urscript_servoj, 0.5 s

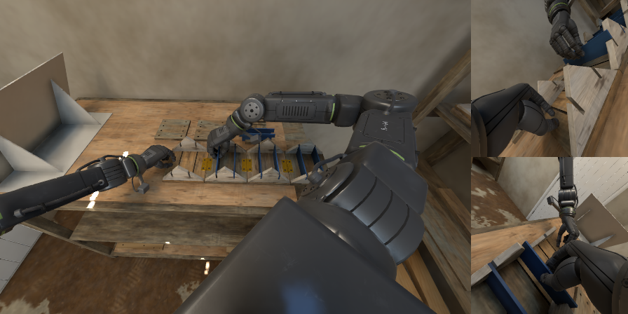R joints 18 83 -30 120 100 -45 -34, 420 -281 70, 6 6 -100, 54 84 9, 0, tips 13 33 104, 18 47 105, 4 44 106, -10 41 102, -24 42 91. L joints 92 4 -126 74 44 11 54, 534 -163 37, 10 -41 -91, -22 88 -42, 0, tips 13 -30 104, 13 -49 105, 5 -37 62, -8 -34 56, -18 -33 50. Torso joints 722. Base. Head -44 50. Camera 106 -55 527, 45 -44 -77, -70 -72 0
servoj([0.3091, 1.4502, -0.5232, 2.0910, 1.7367, -0.7872, -0.6019]) # right
rq_move(255) # right
set_thumb([0.013, 0.033, 0.104]) # right
set_index([0.018, 0.047, 0.105]) # right
set_middle([0.004, 0.044, 0.106]) # right
set_ring([-0.010, 0.041, 0.102]) # right
set_little([-0.024, 0.042, 0.091]) # right
servoj([1.5976, 0.0767, -2.1999, 1.2955, 0.7648, 0.1900, 0.9347]) # left
rq_move(255) # left
set_thumb([0.013, -0.030, 0.104]) # left
set_index([0.013, -0.049, 0.105]) # left
set_middle([0.005, -0.037, 0.062]) # left
set_ring([-0.008, -0.034, 0.056]) # left
set_little([-0.018, -0.033, 0.050]) # left
set_torso([0.722])
set_base([0.000, 0.000, 0.0000])
set_head([-0.7732, 0.8802])

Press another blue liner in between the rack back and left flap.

servoj([0.3482, 1.3739, -0.5496, 2.0649, 1.6354, -0.8871, -0.5406]) # right
set_thumb([0.013, 0.042, 0.101]) # right
set_index([0.017, 0.041, 0.103]) # right
set_middle([0.004, 0.040, 0.103]) # right
set_ring([-0.010, 0.039, 0.101]) # right
servoj([1.5895, 0.0734, -2.2025, 1.2855, 0.7628, 0.1930, 0.9324]) # left
rq_move(216) # left
set_thumb([0.010, -0.018, 0.106]) # left
set_middle([0.005, -0.036, 0.062]) # left
set_base([0.000, 0.000, 0.0002])
